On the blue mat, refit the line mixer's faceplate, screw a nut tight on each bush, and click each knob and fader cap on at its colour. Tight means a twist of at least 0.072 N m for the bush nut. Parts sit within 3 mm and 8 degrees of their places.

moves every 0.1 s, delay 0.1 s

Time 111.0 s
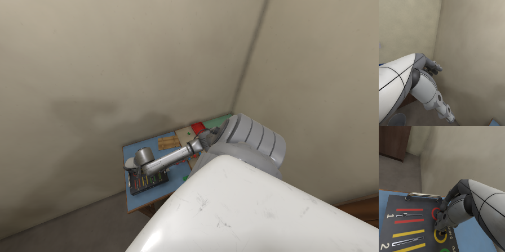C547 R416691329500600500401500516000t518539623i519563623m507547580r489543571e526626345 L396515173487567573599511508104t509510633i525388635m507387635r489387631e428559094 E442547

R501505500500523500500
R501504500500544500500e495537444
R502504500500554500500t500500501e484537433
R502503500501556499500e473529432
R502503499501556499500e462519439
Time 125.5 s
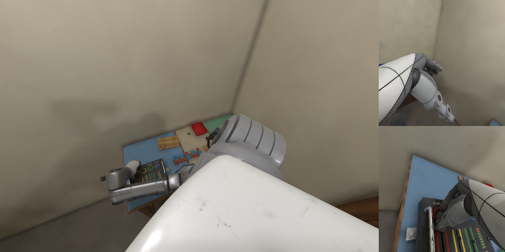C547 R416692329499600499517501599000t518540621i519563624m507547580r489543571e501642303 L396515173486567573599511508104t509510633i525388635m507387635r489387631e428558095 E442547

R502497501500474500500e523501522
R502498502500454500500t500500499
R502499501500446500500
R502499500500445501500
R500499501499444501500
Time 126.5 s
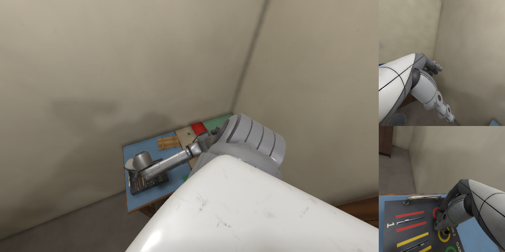C547 R416692329501600502403501524000t518538623i519563624m507547580r489543571e525626345 L396515173487567573599511508104t509510633i525388635m507387635r489387631e428559094 E442547

R501503499498526501500
R501502499499547500500e495539443
R501502500500555500500t501502499
R502502500501556500500e472530435
R502502499501557499500e462519443
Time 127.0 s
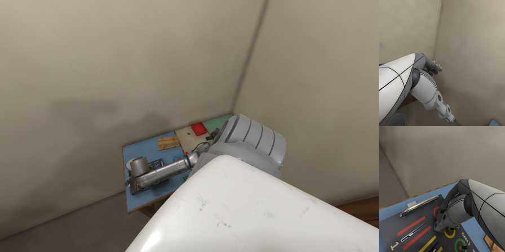C547 R416692329500600499426501567001t517537623i519563624m507547580r489543571e522637328 L396515173486567573599511508104t509510633i525388635m507387635r489387631e428559094 E442547

R501502499501557499500e453510450
R501501500501557499500t501503500
R502500499501549499500
R502496499501529499500t501504500
R501494500501503499500
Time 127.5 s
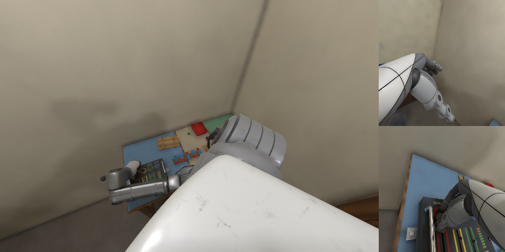C547 R416692329499600499517501598001t518538622i519563624m507547580r489543571e501642301 L396515173486567573599511508104t509510633i525388635m507387635r489387631e428558095 E442547

R501495501501474499500i500498500e522501522
R502498502500454500500e541500541
R503500502500446500500t500499500i500499500e547498544
R502499501500444501500i500501500
R500499500499444501500t500499500
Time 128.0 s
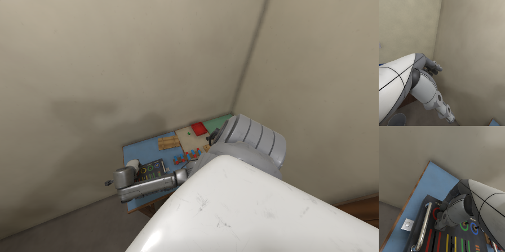C547 R416691329501600500468500595000t518540622i519562624m507547580r489543571e513642313 L397515173487567573599511508104t509510633i525388635m507387635r489387631e428558094 E442547

R500499500499445501500e529472562
R500499501499444501500
R501500502498451501500
R502503502498473501500
R501504501498498501500
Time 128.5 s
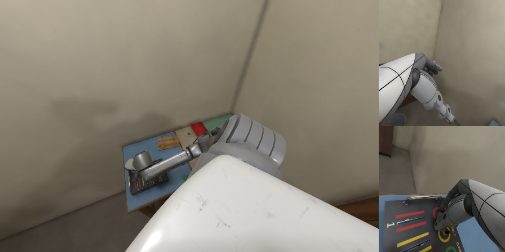C547 R416692329501600502403500523000t518539622i519563624m507547580r489543571e525627343 L396515173487567573599511508104t509510633i525388635m507387635r489387631e428559094 E442547

R501504499498526500500e500524468
R501504499499547500500e494538442
R502504499500555500500i500499500e483537432
R502503500501557500500e472529433
R502504499501557499500t500499502e461518443
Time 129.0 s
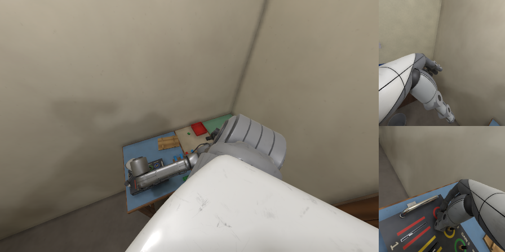C547 R416692329500600499426501567000t518540621i519563624m507547580r489543571e522637327 L396515173486567573599511508104t509510633i525388635m507387635r489387631e428559094 E442547

R502504499501556499500i500499499e453506462
R501503500501556499500e449500465
R501502500501549499500t500498503
R501497499501529499500
R502493499
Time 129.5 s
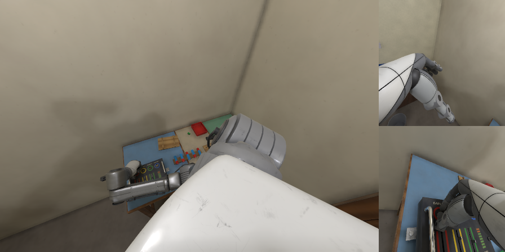C547 R416692329499600499517501599000t518540621i519562623m507547580r489543571e501642303 L396515173486567573599511508104t509510633i525388635m507387635r489387631e428559095 E442547

R502494500t500498501
Rt500500499
hold
hold
hold
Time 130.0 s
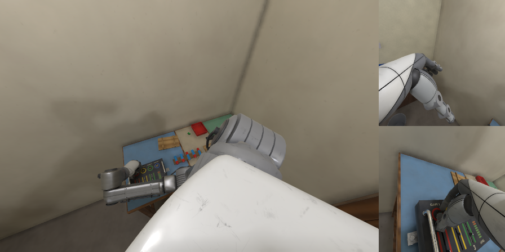C547 R417690329500600500525500597000t518539623i519562623m507547580r489543571e498641301 L397515173486567573599511508104t509510633i525388635m507387635r489387631e428558094 E442547

hold
hold
R501499500
hold
hold
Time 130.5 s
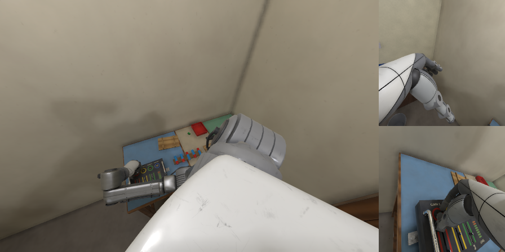C547 R417690329500600500526500597000t518539623i519562623m507547580r489543571e498641301 L396515173487567573599511508104t509510633i525388635m507387635r489387631e428559094 E442547

R501500501500489500500
R501501501500477500500e520502520
R502501501500473500500
R502500502499470500500
R501500502499460500500e533495538
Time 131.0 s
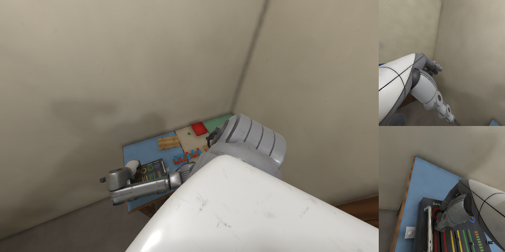C547 R417691329500600501499499600000t518539623i519562623m507547580r489543571e505642308 L397515173487567573599511508104t509510633i525388635m507387635r489387631e428558094 E442547

R501501501499450501500
R502501501499446501500e537479558
R501500501499445501500
R501499501499444501500e519462564
R501499501498448501500
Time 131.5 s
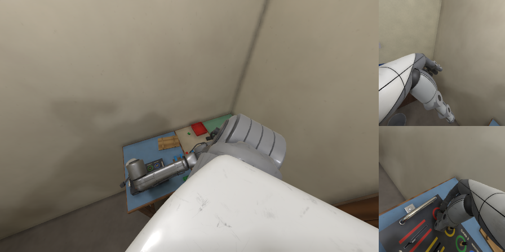C547 R416691329501600501421500561000t518539623i519562623m507547580r489543571e522633334 L396515173487567573599511508104t509510633i525388635m507387635r489387631e428559094 E442547

R501502501498468501500
R501505501498493501500
R502505500499521500500
R502504500500544500500t500500501e498538449
R502504500500554500500e487540437
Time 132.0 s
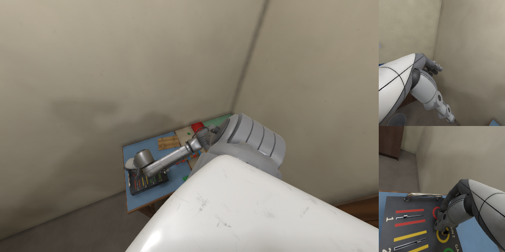C547 R416692329500600500404500529000t518539621i519562623m507547580r489543571e524626345 L396515173487567573599511508104t509510633i525388635m507387635r489387631e428559094 E442547

R501504500500556500500i500500501e476534435
R501503499501556500500t500499502e466525437
R501503499501557499500
R501503499501557499500
R501503499501552499500t500498502e450499456
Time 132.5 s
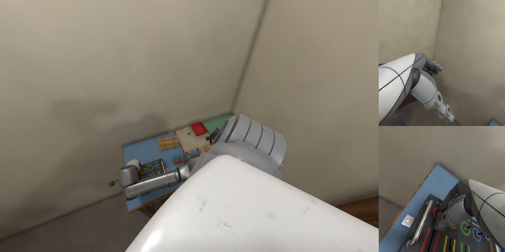C547 R416692329499600498476501597000t518540621i519563624m507547580r489543571e511642313 L396515173486567573599511508104t509510633i525388635m507387635r489387631e428559095 E442547

R501500499501533498500t500498503
R501496500501508498500i500500499
R502496501501480499500
R503498502501457500500t500499500e539502535
R503499501500447501500t500501499
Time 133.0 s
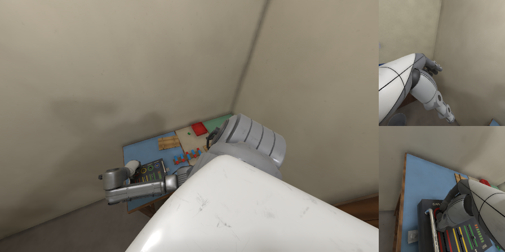C547 R417691329501600499511500599000t517538624i519563624m507547580r489543571e503642303 L397515173487567573599511508104t509510633i525388635m507387635r489387631e429558094 E443547

R502499500499444501500e544489554
R500499500499444501500t500501499
R500500501499445501500e529471563
R500499501499445501500
R501499501499448501500
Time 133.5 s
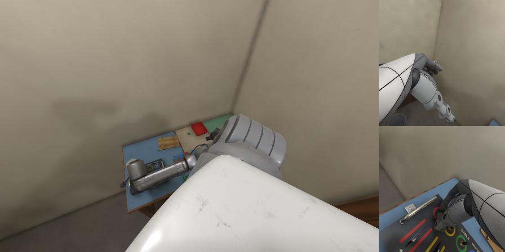C547 R416692329501600501421500561000t518539623i519563623m507547580r489543571e522634333 L396515173487567573599511508104t509510633i525388635m506387635r489387631e428559094 E442547

R501501501498468501500
R501504502498492501500
R501504500499521501500e501520476
R502504500499544500500e497537448
R501504500500554500500e487540435
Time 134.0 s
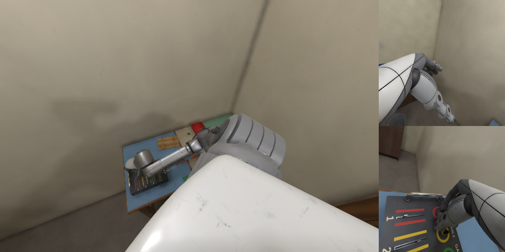C547 R416692329500600500404500529000t518539621i519563623m507547580r489543571e524627344 L396515173486567573599511508104t509510633i525388635m507387635r489387631e428559094 E442547

R501503500501556500500e475533434
R501503500501557499500t500499502
R501503500501557499500e456515440
R502503499501557499500
R502503499501553499500
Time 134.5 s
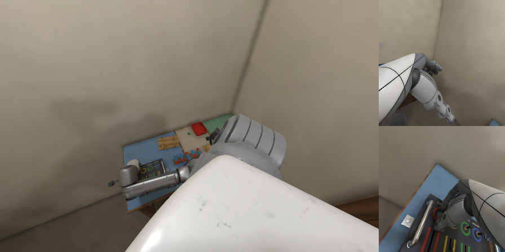C547 R416692330500600499476501597000t518539621i519563623m507547580r489543571e511642312 L396515173486567573599511508104t509510633i525388635m507387635r489387631e428559095 E442547

R501500499501533499500
R501497500501508499500t500498502e490498497
R501496501501479499500
R502497502501457500500t500498501
R503498501500447501500t500500499e547498547
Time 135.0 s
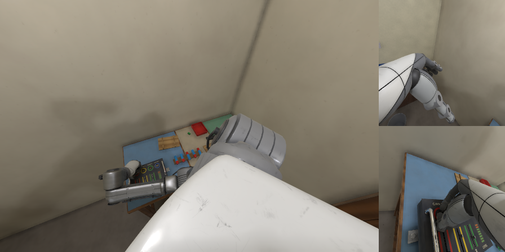C547 R417691329500600500511500599000t518538623i519563624m507547580r489543571e503642302 L397515173487567573599511508104t509510633i525388635m506387635r489387631e429558095 E442547

R502499500499445501500t500501499
R501500500499444500500e538481559
R500500500499444501500
R500499501499444501500e521463566
R500498501498448501500
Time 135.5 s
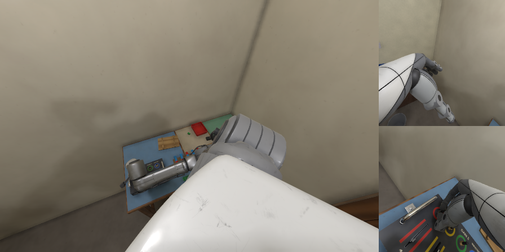C547 R416692329501600501421500561000t518539622i519563623m507547580r489543571e523635331 L396515173487567573599511508104t509510633i525388635m507387635r489387631e428559094 E442547

R501501502498468501500
R501504502498493501500
R501504500499521501500
R501503499500544500500e497538446
R502503499500554500500
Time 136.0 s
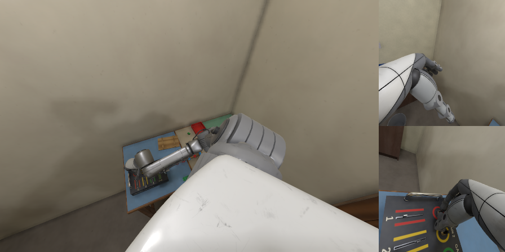C547 R416692329500600500404500529000t518539621i519563623m507547580r489543571e525628342 L396515173486567573599511508104t509510633i525388635m507387635r489387631e428559094 E442547

R501503499500557500500t500499502e475532433
R501503500501557500500
R501503499501556499500e456511453
R501503499501556499500t500498502e450502462
R501502500502553499500t500497503
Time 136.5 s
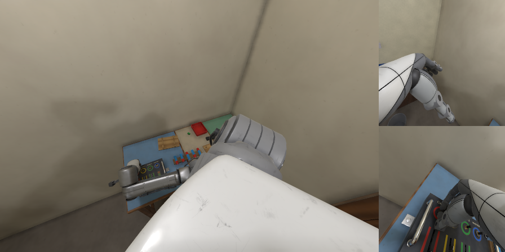C547 R416692329499600498476501597000t518540621i519563623m507547580r489543571e511642312 L396515173486567573599511508104t509510633i525388635m507387635r489387631e428559095 E442547

R501497500501533498500
R501493500501512499500
R502493500501503500500t500498502
Rt500500499
hold
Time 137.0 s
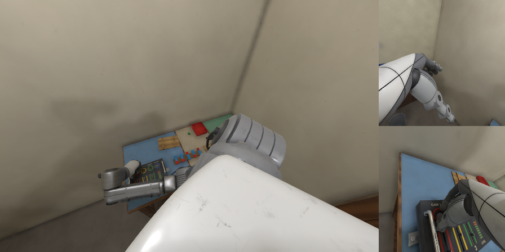C547 R417690329500600500525500597001t517538624i519563623m507547580r489543571e499641301 L397515173487567573599511508104t509510633i525388635m507387635r489387631e429558094 E443547

Rt501501498
R500500500500496500500t500501499
R500500501500477500500e520502521
R501501502500457500500
R503501502499447500500e546496548
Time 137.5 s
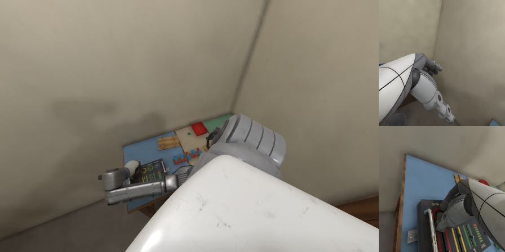C547 R417690329500600500511500599000t518539622i519563623m507547580r489543571e502642305 L396515173487567573599511508104t509510633i525388635m506387635r489387631e429559095 E442547

R502501501499444501500
R501501501499444501500e538479559
R500500500499444501500
R500499500499444501500e519462564
R501500501498448501500
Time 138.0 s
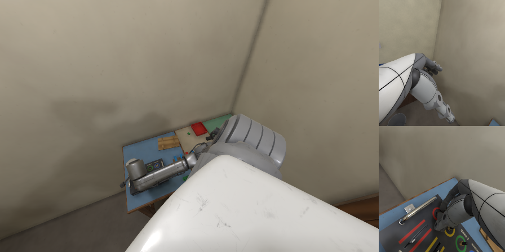C547 R416692329501600501421500561000t518539622i519563623m507547580r489543571e522634333 L396515173487567573599511508104t509510633i525388635m506387635r489387631e428559094 E442547

R502501502498468501500
R502504501498493501500
R501504500499521500500
R501503500499544500500e497538449
R502502499500554500500t500500502
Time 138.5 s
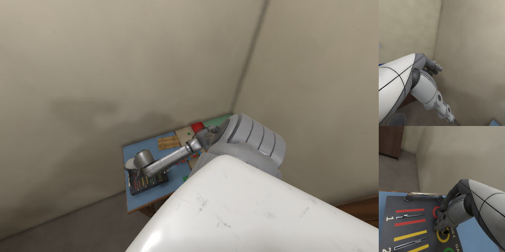C547 R416692329500600500404500529000t518539621i519563623m507547580r489543571e524626344 L396515173486567573599511508104t509510633i525388635m506387635r489387631e428559094 E442547

R501502499501556500500e476533435
R501503500501557500500
R501503500501556499500t500499502e457516442
R502503499501556499500
R501502499501552499500
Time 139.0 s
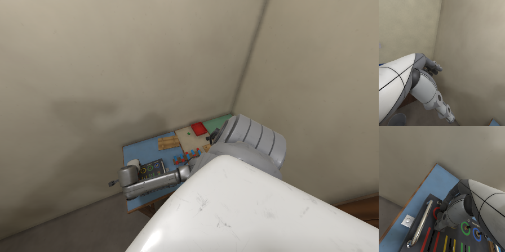C547 R416692329499600498476501597000t518539622i519563623m507547580r489543571e511642313 L396515173486567573599511508104t509510633i525388635m507387635r489387631e428559095 E442547

R500498499501533498500t500500502
R501492500501513498500t500501500
R502492501i500499500
hold
Rt500500499
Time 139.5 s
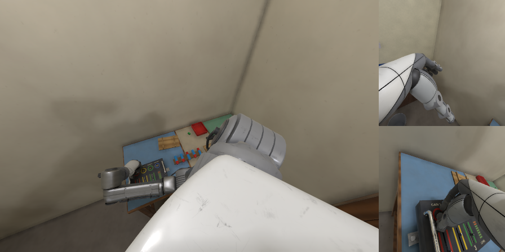C547 R417690329500600499526501597000t518539623i519563624m507547580r489543571e499641299 L397515173487567573599511508104t509510633i525388635m507387635r489387631e429558094 E443547

hold
Rt500499499i500501500
Rt499497500i499503500
R501501500500497501500e503500506
R501502501500480501500e519502518
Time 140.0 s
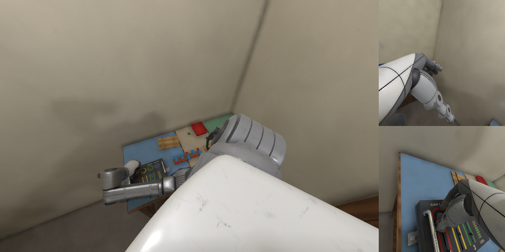C547 R417690329501600500526500597002t518538622i519564624m507547580r489543571e498641299 L396515173487567573599511508104t509510633i525388635m506387635r489387631e429558094 E442547

R502502502500461500500
R502501501500453500500e542499540
R502501501500452501500
R501501501499451501500e537486550
R501501501499451501500
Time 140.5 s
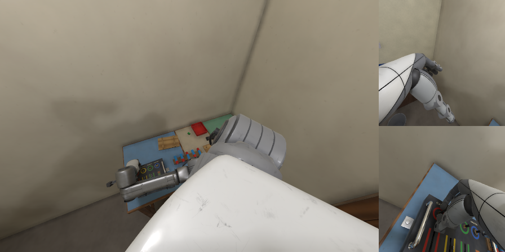C547 R416692329501600501462500592004t517536622i518566624m507547580r489543571e514641316 L397515173487567573599511508104t509510633i525388635m506387635r489387631e428558094 E442547

R501501501499451501500e524474555
R501501501499454501500
R501499501498472501500
hold
R501499500499498500500
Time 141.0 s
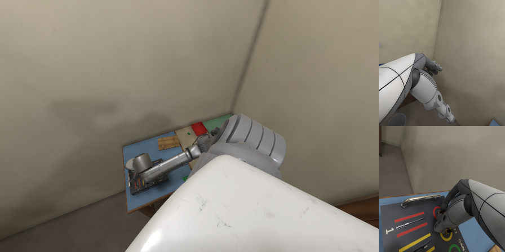C547 R416692329500600501407500538004t517536622i518565624m507547580r489543571e524629341 L396515173487567573599511508104t509510633i525388635m507387635r489387631e428559094 E442547

hold
hold
Rt500502500i500498500
Rt501505500i501495500
hold
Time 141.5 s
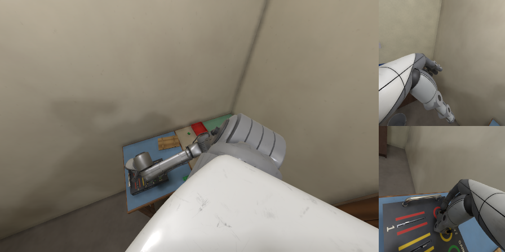C547 R416692329500600500407500536004t517536622i518565624m507547580r489543571e525628342 L396515173487567573599511508104t509510633i525388635m507387635r489387631e428559094 E442547

Rt500502500i500495500
Rt500505498i500497498
Rt501509497i501493496m500500498r500500498
Rt501508497i501494497m500500497r500500497
Rt501509497i501493497m500500497r500500497
Rt501510496i501492496m500500497r500500497
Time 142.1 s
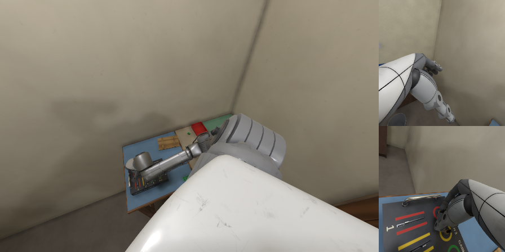C547 R416692329500600500407500536000t518538623i519562624m507547578r489543569e525628342 L396515173487567573599511508104t509510633i525388635m507387635r489387631e428559094 E442547

Rt501511496i502491496m500500497r500501498
Rt501512496r500501498
Rt501513495i502490495m499500498r500501498
Rt502513495i502489495
R501500500t502514494i502488494
